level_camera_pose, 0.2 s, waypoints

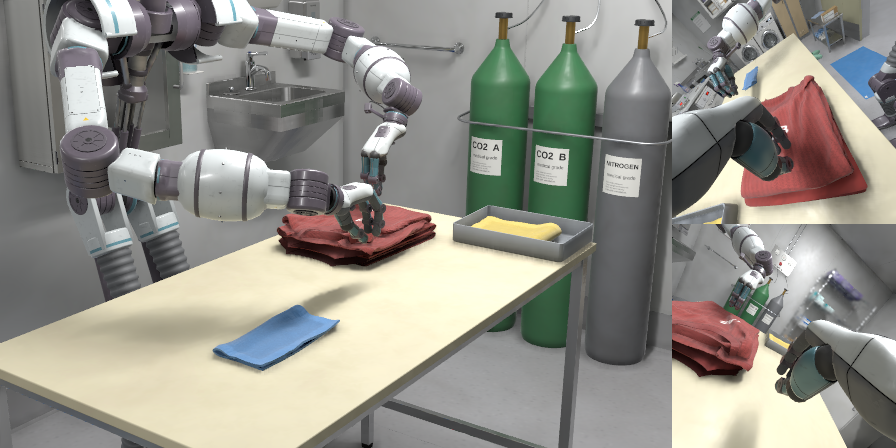R 67 637 2028, 33 87 37, 58 -49 65, 6, tips 21 44 153, 29 72 154, 6 71 155. L 104 642 2440, -1 100 0, 44 0 90, 14, tips 21 -40 153, 30 -75 155, 6 -75 155. Base. Camera 764, 0 29 96, 100 0 0
R517659757533587537558451565006t500500500i500500500m500500500 L526661860499600500544500590014t500500500i500500500m500500500 B500500500

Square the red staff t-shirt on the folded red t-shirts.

Rt500501500 L528658853500600500545500589015
